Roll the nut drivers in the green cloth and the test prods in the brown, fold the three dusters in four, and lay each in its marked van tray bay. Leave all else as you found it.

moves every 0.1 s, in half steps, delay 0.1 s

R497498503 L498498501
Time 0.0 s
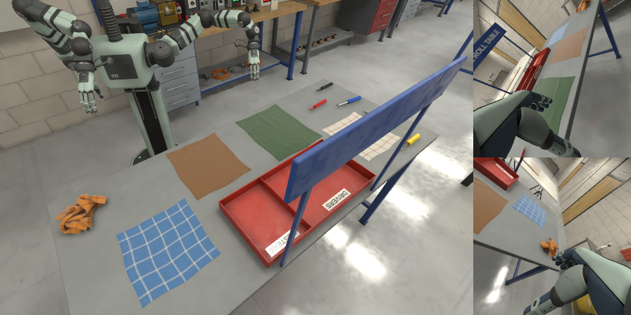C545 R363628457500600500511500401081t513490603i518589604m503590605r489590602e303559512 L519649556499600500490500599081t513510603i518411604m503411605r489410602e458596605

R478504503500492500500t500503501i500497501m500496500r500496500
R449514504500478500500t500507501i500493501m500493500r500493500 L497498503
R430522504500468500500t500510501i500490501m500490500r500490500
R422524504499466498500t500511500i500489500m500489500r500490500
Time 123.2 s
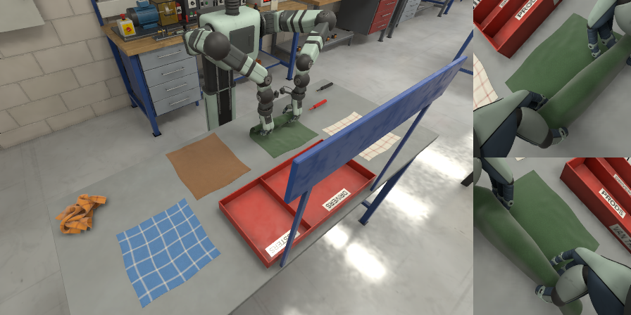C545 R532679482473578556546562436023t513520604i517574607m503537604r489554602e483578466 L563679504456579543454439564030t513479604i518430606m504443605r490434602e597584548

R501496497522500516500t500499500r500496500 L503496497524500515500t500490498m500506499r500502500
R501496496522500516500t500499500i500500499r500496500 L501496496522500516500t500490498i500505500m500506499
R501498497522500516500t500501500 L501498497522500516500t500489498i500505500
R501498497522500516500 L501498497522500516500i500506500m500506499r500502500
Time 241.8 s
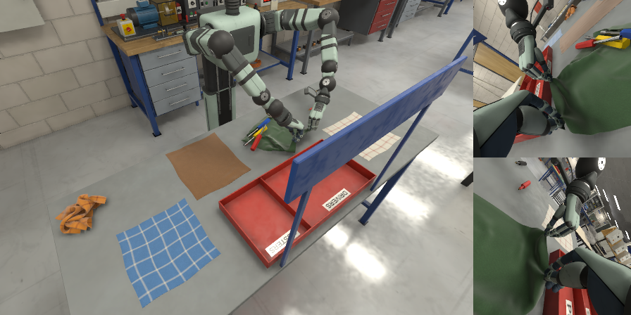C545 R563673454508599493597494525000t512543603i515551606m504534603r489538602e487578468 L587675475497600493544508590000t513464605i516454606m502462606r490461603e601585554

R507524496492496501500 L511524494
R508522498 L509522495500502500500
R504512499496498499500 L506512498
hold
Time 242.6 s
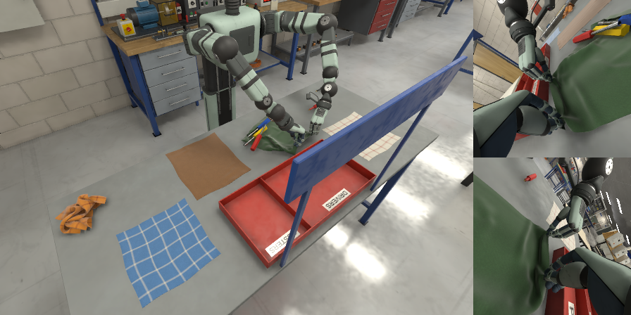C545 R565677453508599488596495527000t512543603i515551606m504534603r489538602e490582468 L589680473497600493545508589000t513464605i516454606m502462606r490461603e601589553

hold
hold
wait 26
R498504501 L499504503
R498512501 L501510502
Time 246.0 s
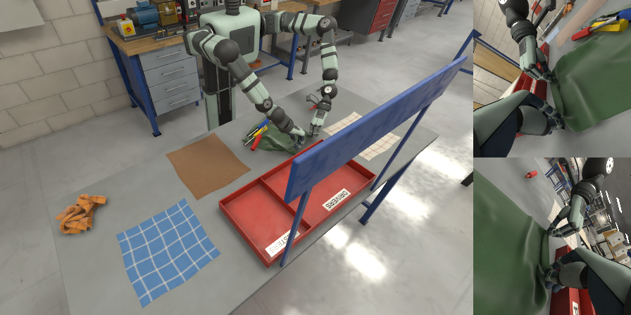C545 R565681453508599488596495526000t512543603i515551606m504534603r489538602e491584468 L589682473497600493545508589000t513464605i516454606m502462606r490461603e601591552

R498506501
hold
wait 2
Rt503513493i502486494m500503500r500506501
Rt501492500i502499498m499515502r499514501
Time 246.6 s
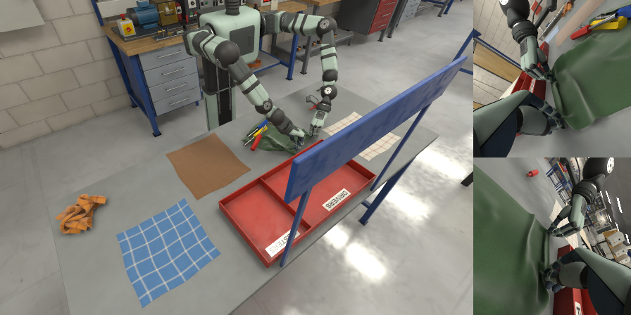C545 R565682453508599488596495527000t512543603i515552607m504534603r489538602e491586468 L590684473497600493545508589000t513464605i516454606m502462606r490461603e601592552

Rt500477502i502508499m499522503r499519500
Rt500478501i500509499m500524503r500519501 L499500503
R499498503499500498500t499479501m500514501r501510499
Rt499490500m501508500r501505499
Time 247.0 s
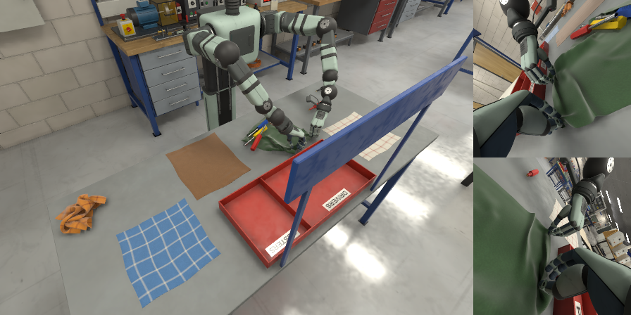C545 R565682453509599488596495526023t513523605i518560605m503558605r489560603e491586468 L590684474497600493545508589000t513464605i516454606m502462606r490461603e601592552

Ri500501500
hold
hold
L498498501
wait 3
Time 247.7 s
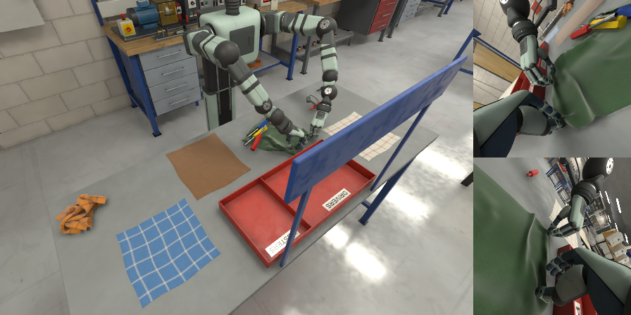C545 R565682453509599488596494526031t512518605i518561605m504561605r489561602e491586468 L590684474497600493545508589000t513464605i516454606m502462606r490461603e601592552

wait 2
R494482500503504503500
R490464501507510508500
R490456501508512510500e490470501
R487460500507512508500e487474500
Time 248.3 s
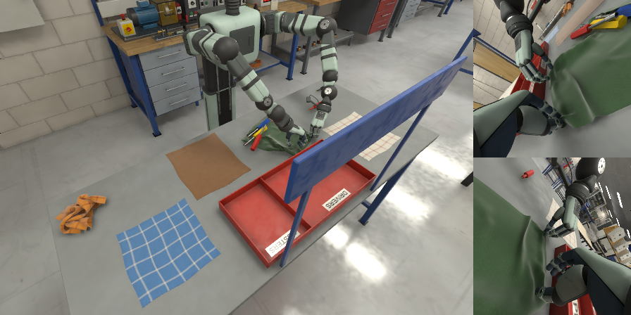C545 R564676453504600491598498521031t512518605i518561605m504561605r489561602e490580468 L590684474497600493545508589000t513464605i516454606m502462606r490461603e601592552

R476472497506518504500
R466486492503524501500
R461492490502528499500
R461492491502530499500
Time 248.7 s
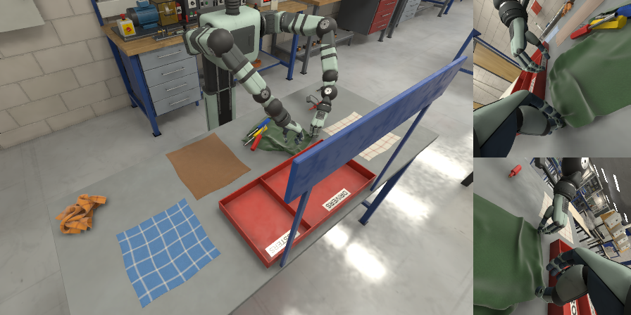C545 R559673452501600494600500507031t512518605i518561605m504561605r489561602e486576468 L590684474497600493545508589000t513464605i516454606m502462606r490461603e601592552

R461492491502530499500
R461492491502528499500
R461492491502528499500
R461492490502530499500
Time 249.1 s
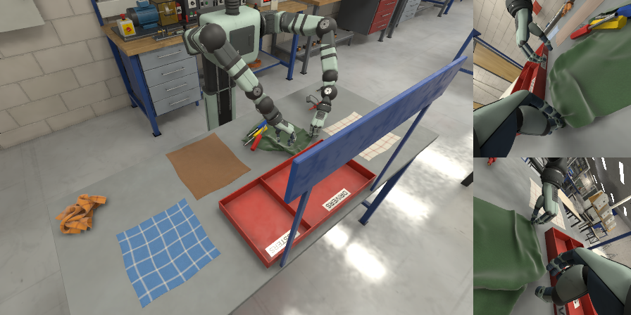C545 R550671449500600496599499484031t512518605i518561605m504561605r489561602e480571466 L590684474497600493545508589000t513464605i516454606m502462606r490461603e601592552

R461492491504530499500
R463492491504530499500
R461492491503530501500
R461492491502528499500
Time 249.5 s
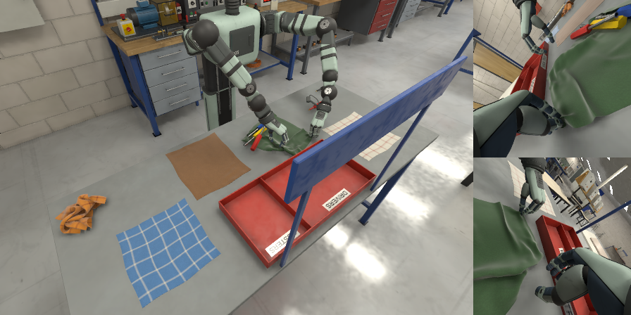C545 R541669447500600498592500460031t512518605i518561605m504561605r489561602e473567466 L590684473497600493545508589000t513464605i516454606m502462606r490461603e601592552

R461492491502528499500
R464492493502528499500
R478494497
R492498501500506500500
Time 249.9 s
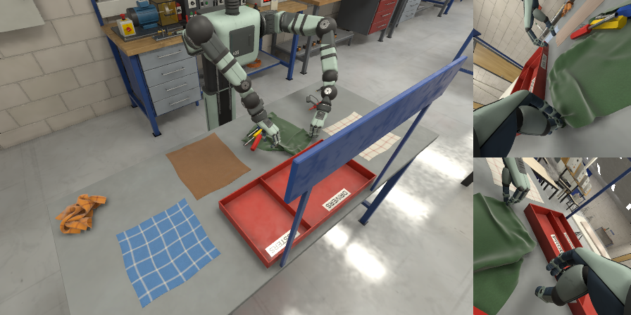C545 R535668445500600500583500444031t512518605i518561605m504561605r489561602e470565466 L590684473497600493545508589000t513464605i516454606m502462606r490461603e601592552

hold
hold
R504506507500486500500t500504500i500499500m500498500r500499500
R508516512501474502500i500496500m500496500r500496500
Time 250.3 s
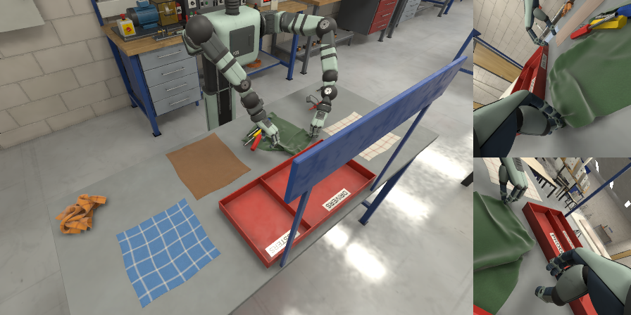C545 R535668445500600500583500444031t512518605i518561605m504561605r489561602e470565466 L590684473497600493545508589000t513464605i516454606m502462606r490461603e601592552

R509520514501472502500t501509498m500498499
R511518515500472500500t500502500i500499500m500499500r500500501
R509518516500470500500r500499500
R509518516500470500500t501507498i500496499m500497499
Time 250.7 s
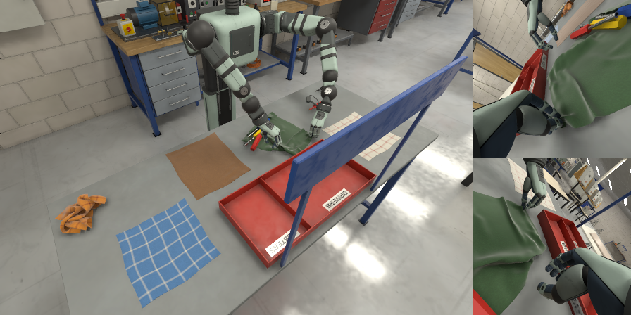C545 R538673448499600500594501466023t513523604i518558605m504558605r489558602e471569464 L590684473497600493545508589000t513464605i516454606m502462606r490461603e601592552

R509518516500472500500t500499500i500499500m500499500
R509520514502474499500i500499500m500499500
R505520509502484499500
R501520504500494500500e504526492
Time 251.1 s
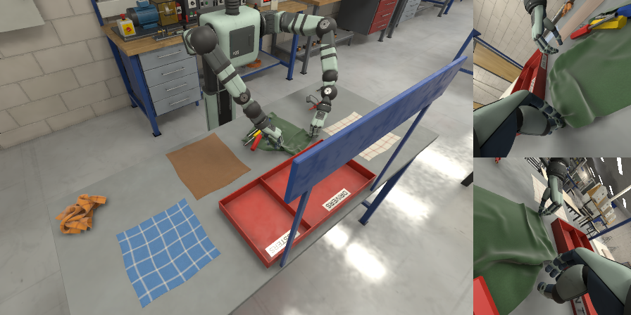C545 R540678451499600501599501484021t513523604i518556605m504557605r489557602e473573463 L590684473497600493545508589000t513464605i516454606m502462606r490461603e601592552

R499520503
R499522503
R499522503
R499520503
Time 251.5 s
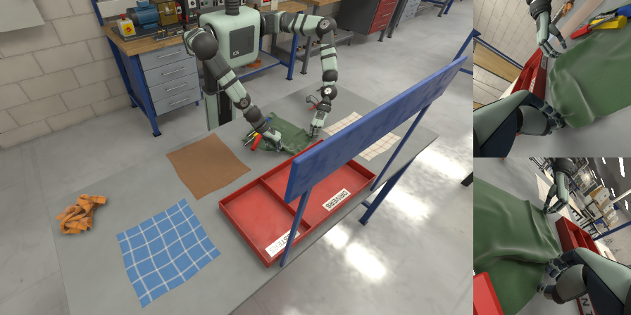C545 R540683451499600500599501484022t512522604i518556605m504557605r489557602e474578462 L590684473497600493545508589000t513464605i516454606m502462606r490461603e601592552

R498512501
hold
hold
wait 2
R499502503
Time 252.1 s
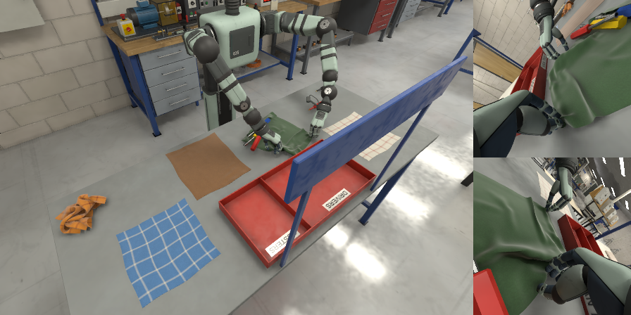C545 R540685451499600500599501484022t512522604i518556605m504557605r489557602e474579462 L590684473497600493545508589000t513464605i516454606m502462606r490461603e601592552

R499504503
R499504503
R499504503
R499506503
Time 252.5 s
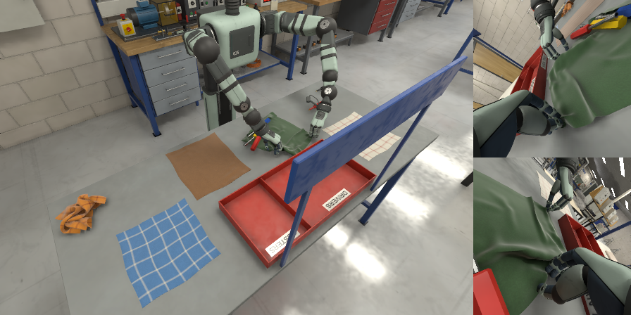C545 R540685451499600500599501484022t512522604i518556605m504557605r489557602e474580462 L590684473497600493545508589000t513464605i516454606m502462606r490461603e601592552

Ri500501501
R496504501
Ri500502501
hold
Ri500503501
hold
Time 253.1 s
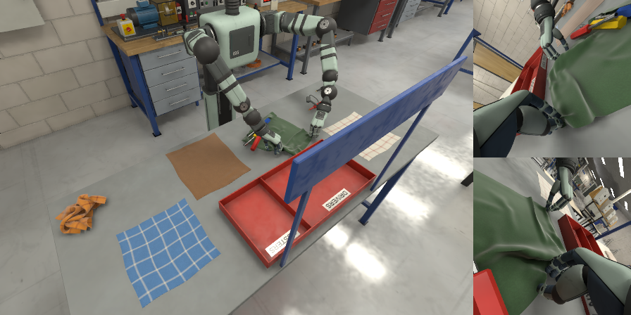C545 R540685451500600500599500484022t512522604i518555605m504557605r489557602e474580462 L590684474497600493545508589000t513464605i516454606m502462606r490461603e601592552

hold
Rt500503500i500497500m500497500r500497500
Rt500505500i500495500m500495500r500496500
Ri500495500r500496500
Rt500504500i500495500m500495500r500495500
Rt500504500i500495500m500495500r500496500
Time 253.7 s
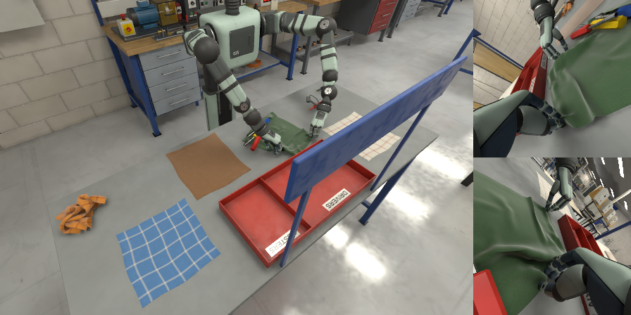C545 R540685451500600500599500484012t513526604i518550605m504552605r489552602e474580462 L590684474497600493545508589000t513464605i516454606m502462606r490461603e601592552

Rt500504500i500495500m500495500r500495500
Rt500505500i500495500m500495500r500495500
Rt500505500i500494500m500495500r500495500
Rt500505500i500494500m500495500r500495500
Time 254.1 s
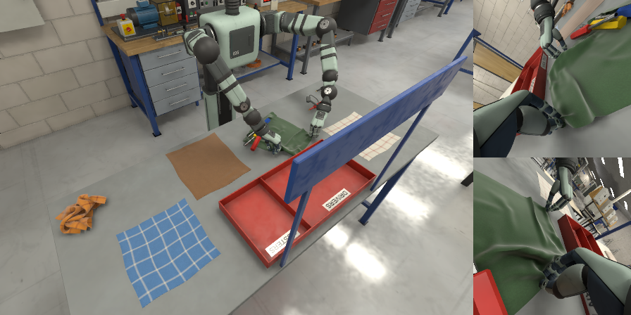C545 R540685451500600500599500484003t513530605i518546606m504547605r489547602e474580462 L590684474497600493545508589000t513464605i516454606m502462606r490461603e601592552

Rt500505500i500494499m500495500r500495500
Rt500507500i500494498m500495500r500495500
Rt500505500i500498500m500495500r500495500
Rt501515495i499490496m500496498
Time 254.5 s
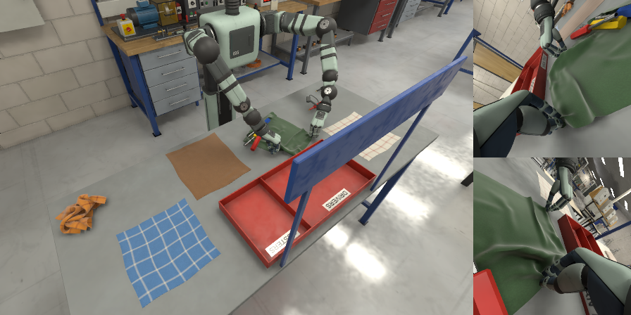C545 R540685451500600500599500484000t513532606i518544606m504540606r489541602e475580462 L590684474497600493545508589000t513464605i516454606m502462606r490461603e601592552

Rt502525489i498484493m500494496
Rt504532483i497479490m501492495
R498504501
hold
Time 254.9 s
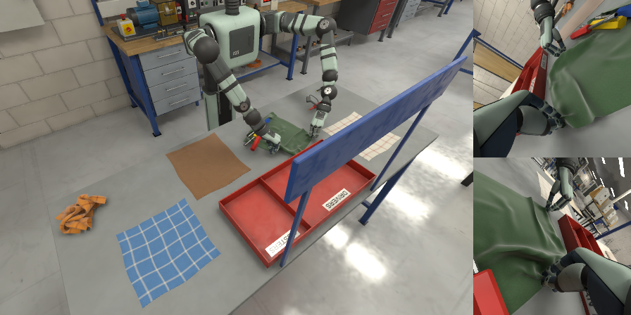C545 R540685451500600500599500484000t511536605i518544606m502537604r489539602e475580462 L590684474497600493545508589000t513464605i516454606m502462606r490461603e601592552

hold
R497504503
Rt505528485
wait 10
R496498499
R495490497500500500500
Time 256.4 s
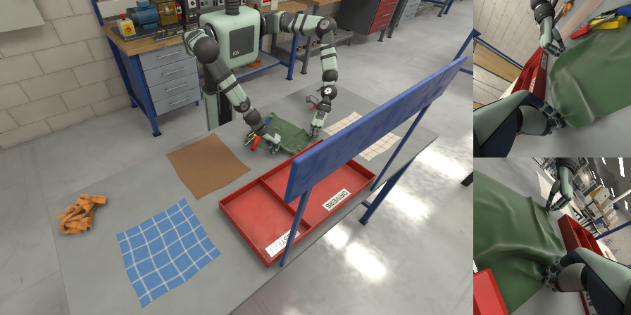C545 R540685451499600500599501484000t511537604i518544606m503537604r489539602e474580462 L590684474497600493545508589000t513464605i516454606m502462606r490461603e601592552

R497482497
R495478497
R489484493500506500500
R486492488500510500500
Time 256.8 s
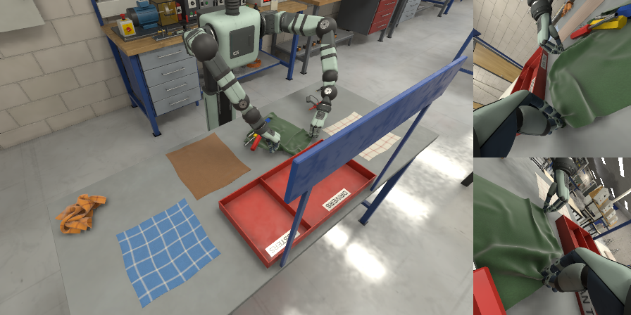C545 R539682450500600500599500484000t511538604i518544606m503537604r489539602e473577462 L590684473497600493545508589000t513464605i516454606m502462606r490461603e601592552

R482496489500512500500
R481496487500512500500
R481496487500510500500
R482496489500512500500
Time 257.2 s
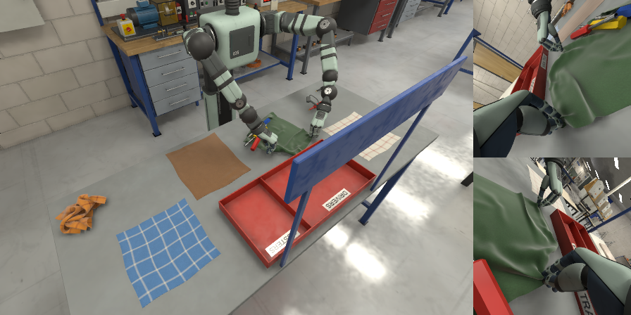C545 R535681446500600500597500474000t511538604i518544606m503537604r489539602e470576462 L590684473497600493545508589000t513464605i516454606m502462606r490461603e601592552

R484496488498512501500
R483496487498512501500
R481496487500512500500
R482496489500512500500
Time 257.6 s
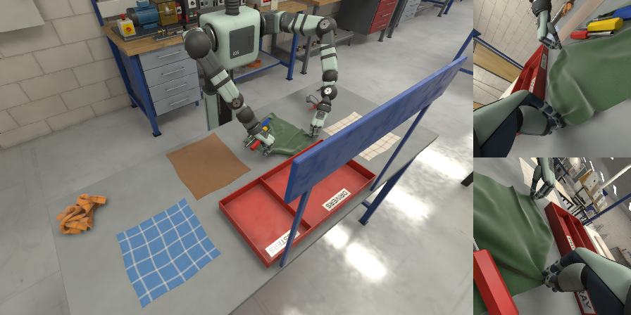C545 R532680443499600500594501466000t511538604i518544606m503537604r489539602e468575462 L590684474497600493545508589000t513464605i516454606m502462606r490461603e601592552

R482496489499510498500
R484496488499510498500
R483496487500512500500
R481494487500512500500
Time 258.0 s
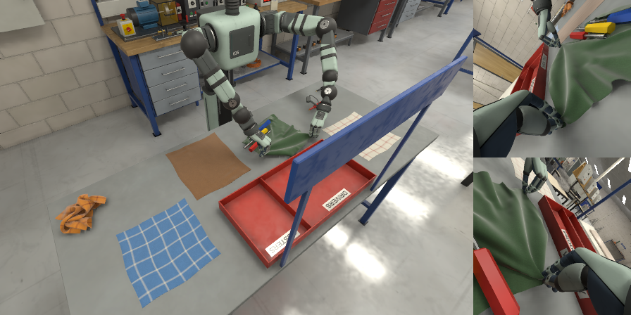C545 R528680441500600500591500459000t511538604i518544606m502537604r489539602e465575461 L590684473497600493545508589000t513464605i516454606m502462606r490461603e601592552

R481494487500512500500
R484496488498510501500
R490498495498506501500
hold
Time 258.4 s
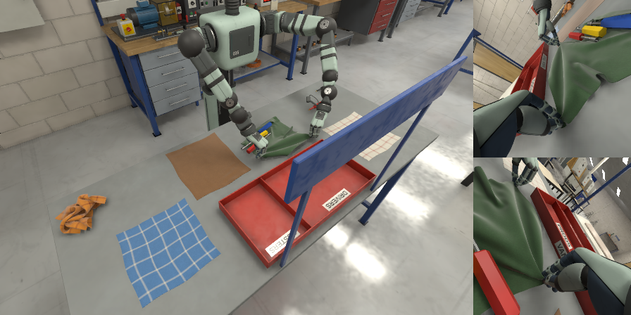C545 R525679438500600500587500451000t511538604i518544606m502537604r489539602e462574461 L589684473497600493545508589000t513464605i516454606m502462606r490461603e601592552

hold
hold
hold
R499488504 L499492504
R500478506 L497484505
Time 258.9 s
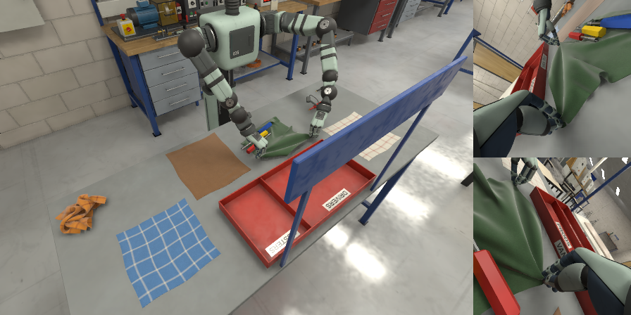C545 R525679438500600500587500451000t511538604i518544606m502537604r489539602e462574461 L589684473497600493545508589000t513464605i516454606m502462606r490461603e601592552

R501472508 L497482505
R501472510 L497482505
R502472508 L496484506
R502474508 L497482503
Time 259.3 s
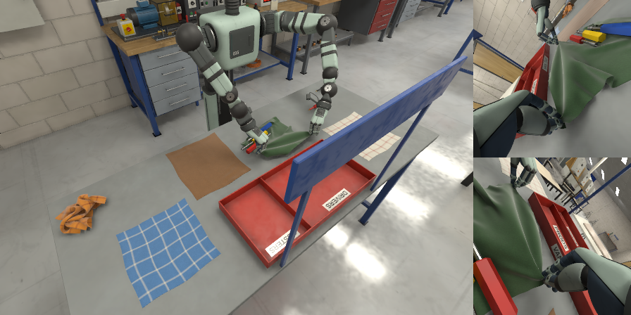C545 R525673439500600499587500451000t511538604i518544606m502537604r489539602e461569463 L589680474497600493545508589000t513464605i516454606m502462606r490461603e601588553

R502474508 L497482503
R502472508 L496484506
R503472510 L496482506
R503474510 L495482504
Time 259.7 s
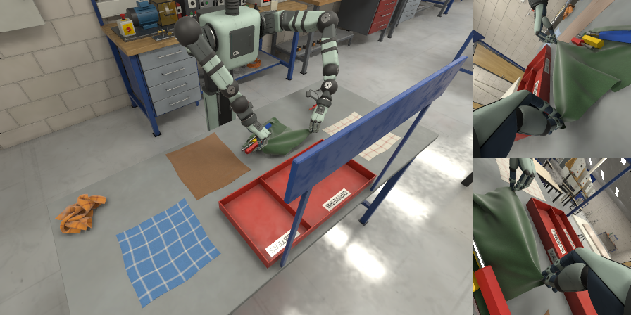C545 R526667441500600499587500451000t511538604i518544606m502537604r489539602e460564465 L588676475497600493545508589000t513464605i516454606m502462606r490461603e601585554

R502474508e495490504 L495484504
R502474508 L497482503
R501474508 L497482503
R502472508502502499500 L496484506
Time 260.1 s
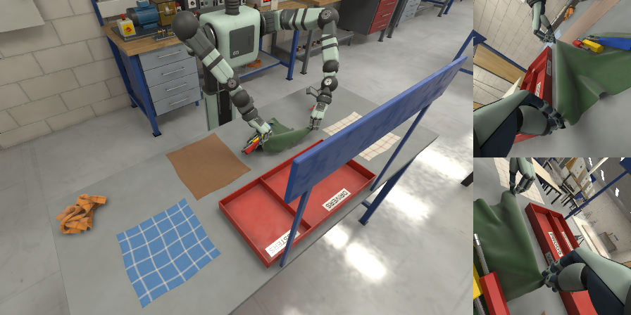C545 R526663442500600500587500451000t511539604i518544606m502538604r489539602e459562466 L588673475497600493545508589000t513464605i516454606m502462606r490461603e601583555

R503472510 L496484506
R503474510 L497482505
R502474508 L496482506e504500505
R502474508 L497484505e504500507
